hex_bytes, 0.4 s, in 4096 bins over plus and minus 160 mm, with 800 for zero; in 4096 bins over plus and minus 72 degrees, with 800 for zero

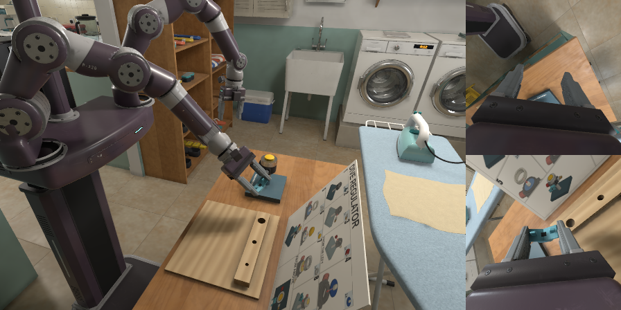R 89 511 671, 71 67 -23, -63 45 -63, 50. L -8 455 1070, -11 99 -6, 90 13 42, 72. Base. Camera 1453, 1 52 86, 100 -1 0

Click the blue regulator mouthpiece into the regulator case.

6496576487AE778C229128008008008008008003B7800800800
